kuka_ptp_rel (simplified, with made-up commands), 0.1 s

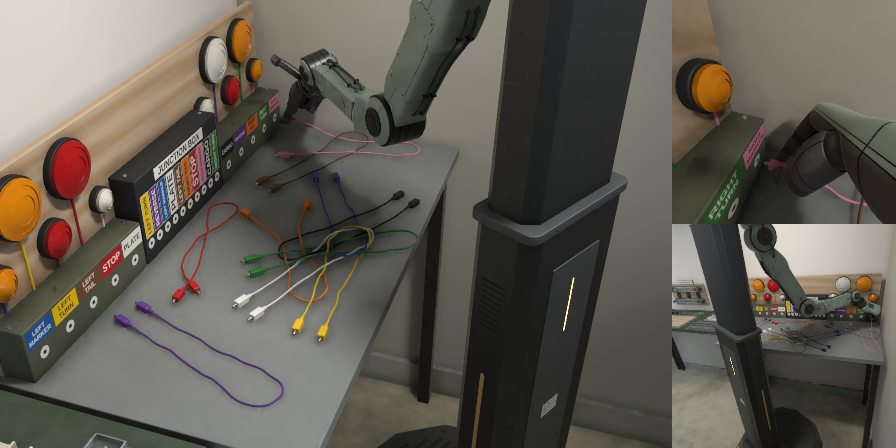R joints 15 23 71 -14 -49 63, 775 -190 56, 45 23 -86, 45 -89 0, 1, tips 19 41 148, 22 69 150, 8 54 76, -14 52 67. Torso joints 761. Base. Camera -670 940 880, 63 -56 -54, -67 -74 -1

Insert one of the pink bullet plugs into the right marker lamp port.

GRIP(0.0)
SET_thumb({thumb_x -0.2, thumb_y -1.8, thumb_z 1.0})
SET_index({index_x -0.2, index_y 2.0, index_z 0.2})
